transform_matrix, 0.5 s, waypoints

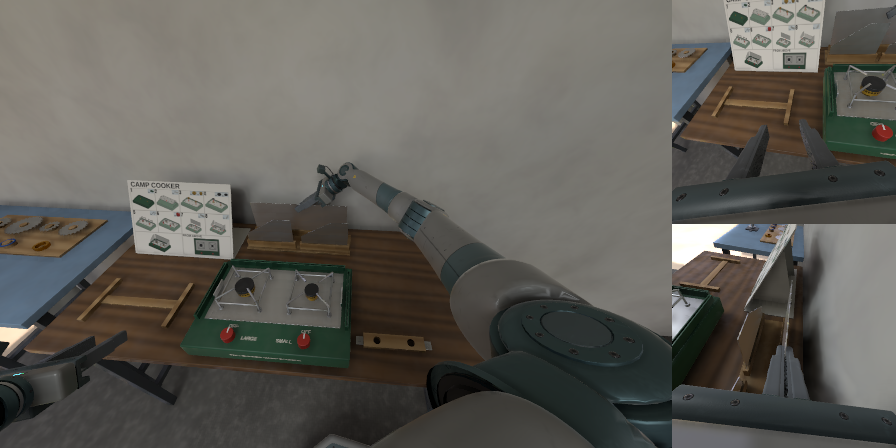R 854 -311 160, 46 64 -62, 81 -58 0, 2. L 580 276 195, 72 -26 -65, -34 -94 0, 52. Base. Head -32 40. Camera 129 -44 718, 65 -40 -65, -52 -85 0
right matrix: 0.362 0.811 0.459 0.854 0.504 -0.585 0.636 -0.311 0.784 0.001 -0.620 0.160; gripper: 0.002
left matrix: 0.606 -0.343 0.718 0.580 -0.221 -0.939 -0.262 0.276 0.764 0.000 -0.645 0.195; gripper: 0.052
base: 0.000 0.000 0.000
head: -0.550 0.700

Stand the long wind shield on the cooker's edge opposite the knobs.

right matrix: 0.359 0.815 0.455 0.805 0.508 -0.580 0.637 -0.276 0.783 0.002 -0.622 0.315; gripper: 0.000
left matrix: 0.606 -0.343 0.718 0.580 -0.220 -0.939 -0.263 0.276 0.764 0.001 -0.645 0.195
